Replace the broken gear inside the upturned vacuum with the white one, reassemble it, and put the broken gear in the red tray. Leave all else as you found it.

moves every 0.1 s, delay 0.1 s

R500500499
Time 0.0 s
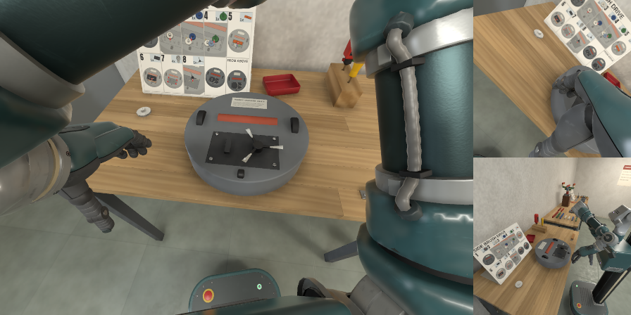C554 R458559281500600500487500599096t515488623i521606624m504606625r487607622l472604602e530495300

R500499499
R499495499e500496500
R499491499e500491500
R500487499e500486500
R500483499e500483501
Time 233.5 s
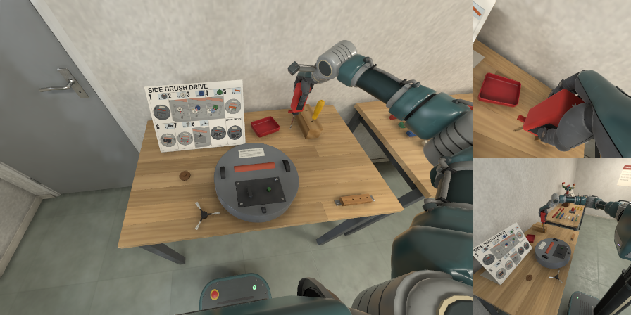C554 R563606396502600503493497600036t514520625i521571626m503572626r487565622l472565610e602558296

hold
hold
B505495500
Rt502532490 B514488499
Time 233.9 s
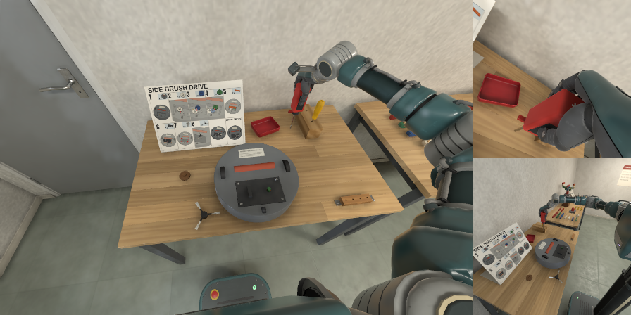C554 R563606396502600504493496600036t514520625i521571626m503572626r487565621l472565610e603558295

B525479498
B534472497
B541466497
B545462497
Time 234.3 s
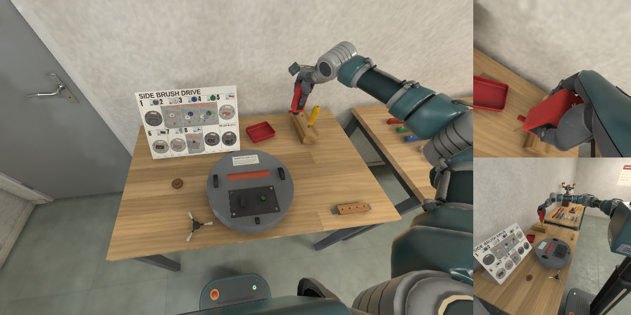C554 R564607397502600504493496600036t515520625i521571626m503572626r487564621l472565610e601558294

B547461497
B545462497
B542465497
B536469498
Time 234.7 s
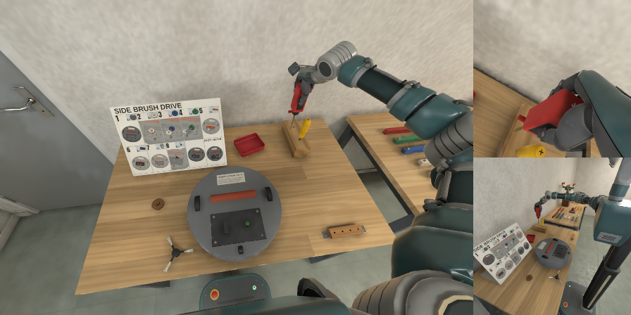C554 R563607396502600504493496600036t515520625i521571626m503572626r487564621l472565610e600558293

B529476498
B519484499
B509492499
hold
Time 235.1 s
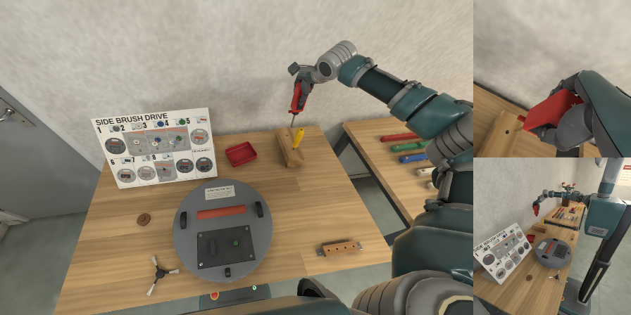C554 R562607395502600504493496600036t515520625i521571626m503572626r487564621l472565610e602558293

hold
Rt503532490
hold
hold
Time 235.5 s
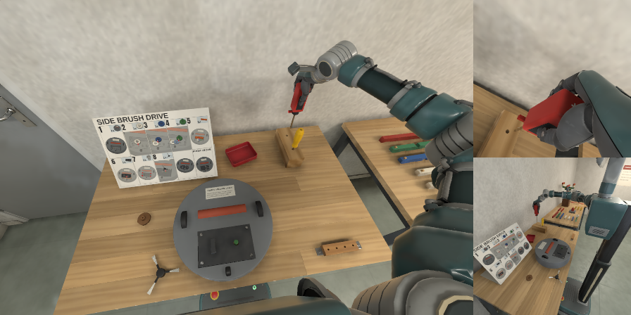C554 R563606396502600504493496600036t515520625i521571626m503572626r487564621l472565610e603558296

hold
hold
hold
R499507499500498500500
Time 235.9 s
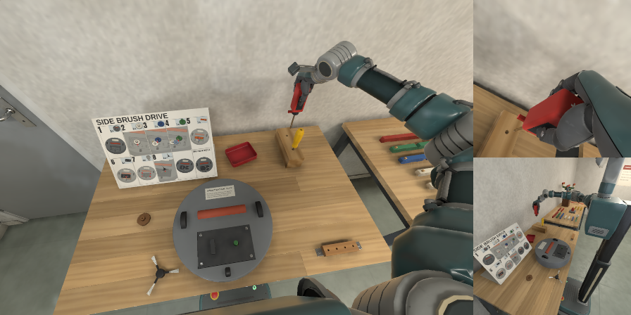C554 R563606396502600504493496600036t516520625i521571626m503572626r487564621l472565610e602558295

R498517499500496501500
R498522499499496501500
R498519499499496501500
R499514499
